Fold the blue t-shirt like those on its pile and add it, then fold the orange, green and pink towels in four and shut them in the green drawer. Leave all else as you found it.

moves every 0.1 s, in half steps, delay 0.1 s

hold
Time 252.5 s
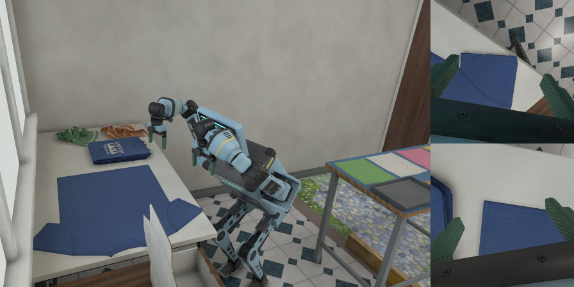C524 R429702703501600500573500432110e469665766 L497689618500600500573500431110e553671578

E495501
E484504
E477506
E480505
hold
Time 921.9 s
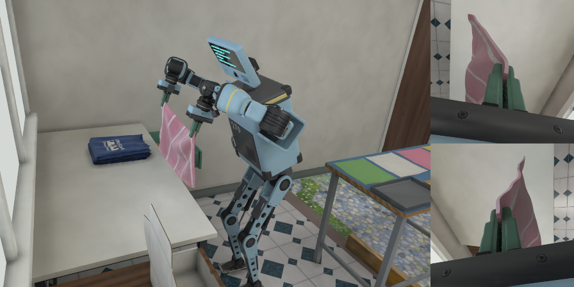C524 R439639690472594480586534539003e455613774 L483638594469594486415466461003e562603558

hold
hold
hold
hold
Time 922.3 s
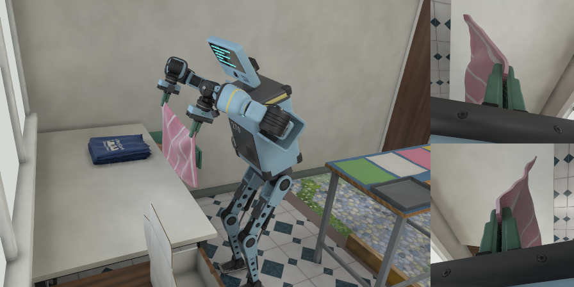C524 R439639690472594480586534539003e455613774 L483638594469594486415466461003e562603558

hold
hold
hold
hold
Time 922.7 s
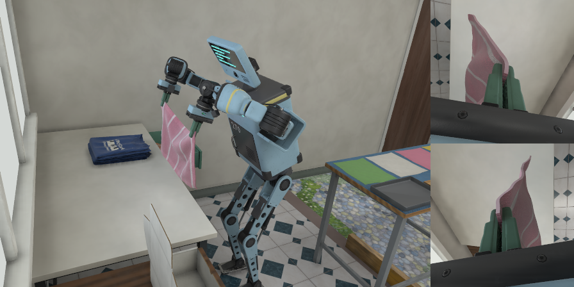C524 R439639690472594480586534539003e455613774 L483638594469594486415466461003e562603558

hold
hold
hold
hold
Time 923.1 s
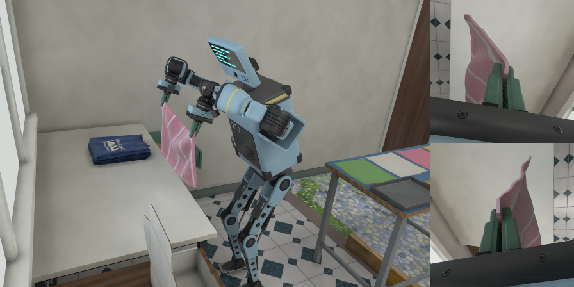C524 R439639690472594480586534539003e455613774 L483638594469594486415466461003e562603558

hold
hold
hold
hold
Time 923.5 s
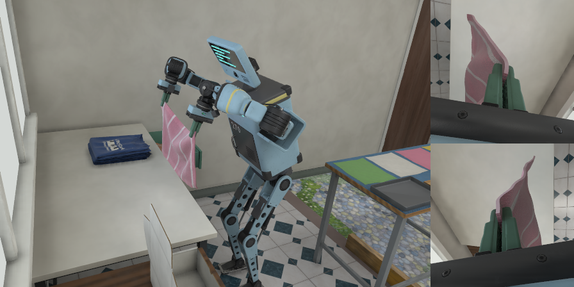C524 R439639690472594480586534539003e455613774 L483638594469594486415466461003e562603558

hold
hold
hold
hold
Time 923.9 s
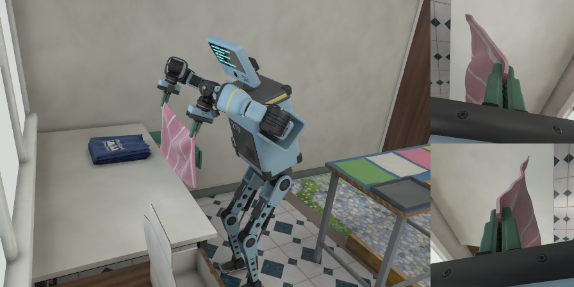C524 R439639690472594480586534539003e455613774 L483638594469594486415466461003e562603558

hold
hold
hold
hold
